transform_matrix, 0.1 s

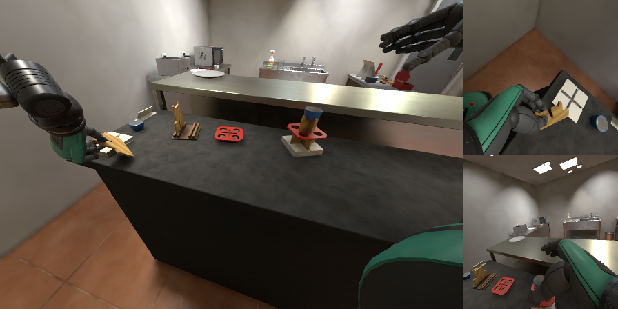R 366 -478 1328, 57 57 -59, 82 -47 33, 96, tips 15 -12 123, 21 106 124, 4 106 125, -13 107 122, -28 104 102. L 590 178 1095, 75 -32 -58, 15 -77 62, 2, tips 15 -38 124, 24 -55 125, 6 -55 125, -10 -43 56, -22 -42 51. Base. Head -20 32. Camera 128 -32 1336, 74 -29 -60, -34 -94 3
right matrix: 0.087 0.816 0.572 0.366 0.670 -0.473 0.572 -0.478 0.737 0.333 -0.588 1.328; gripper: 0.096; thumb: 0.015 -0.012 0.123; index: 0.021 0.106 0.124; middle: 0.004 0.106 0.125; ring: -0.013 0.107 0.122; little: -0.028 0.104 0.102
left matrix: 0.643 0.152 0.750 0.590 0.554 -0.769 -0.319 0.178 0.529 0.621 -0.579 1.095; gripper: 0.002; thumb: 0.015 -0.038 0.124; index: 0.024 -0.055 0.125; middle: 0.006 -0.055 0.125; ring: -0.010 -0.043 0.056; little: -0.022 -0.042 0.051
base: 0.000 0.000 0.000
head: -0.353 0.551

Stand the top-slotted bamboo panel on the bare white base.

right matrix: 0.087 0.816 0.572 0.366 0.670 -0.473 0.573 -0.477 0.737 0.333 -0.588 1.328
left matrix: 0.719 0.105 0.687 0.606 0.417 -0.856 -0.306 0.183 0.556 0.507 -0.659 1.107; gripper: 0.000; thumb: 0.016 -0.046 0.121; index: 0.023 -0.050 0.124; middle: 0.006 -0.052 0.124; ring: -0.010 -0.044 0.055; little: -0.021 -0.042 0.051
